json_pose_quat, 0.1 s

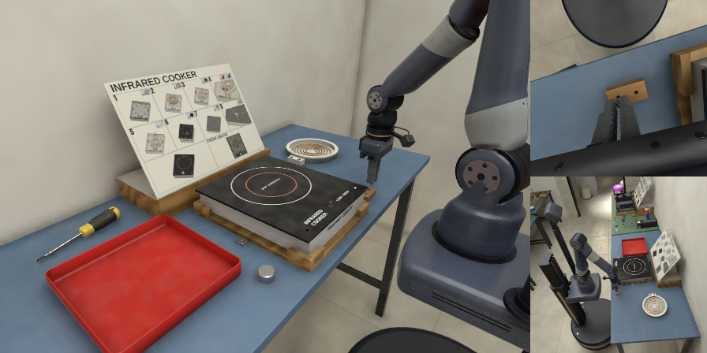R 330 -82 45, 0 0 -100, 0 100 0, 8. Base. Camera 43 746 466, 56 -69 -45, -78 -63 0
{"arm": {"position": [0.330, -0.082, 0.045], "rotation": [0.002, -0.001, -1.000, -0.002], "gripper": 0.008}, "base": [0.000, 0.000, 0.000]}

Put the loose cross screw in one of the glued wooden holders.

{"arm": {"position": [0.330, -0.082, 0.043], "rotation": [0.002, 0.000, -1.000, -0.003], "gripper": 0.000}}
